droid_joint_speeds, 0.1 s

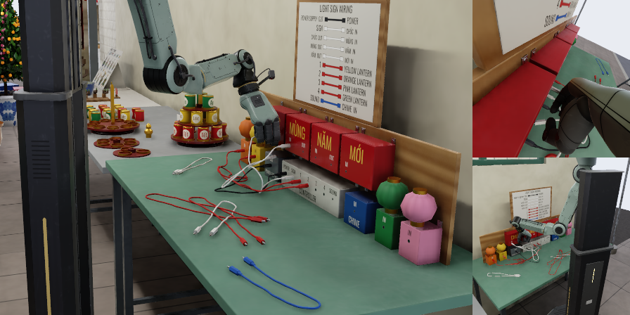R joints -55 12 85 -29 -102 124, 444 330 128, 15 24 -96, 36 -92 -17, 3, tips 22 40 129, 24 73 131, 8 53 89, -13 48 79. Torso joints 834. Base. Camera 313 -1598 546, 1 97 -23, 100 -1 2

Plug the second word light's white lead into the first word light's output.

[-0.06, -0.04, 0.02, -0.07, 0.05, 0.04, 0.96, 0.007, -0.022, 0.004, 0.002, 0.017, -0.005, 0.000, -0.002, 0.010, 0.000, 0.000, 0.000, 0.000, 0.000, 0.000, 0.00]
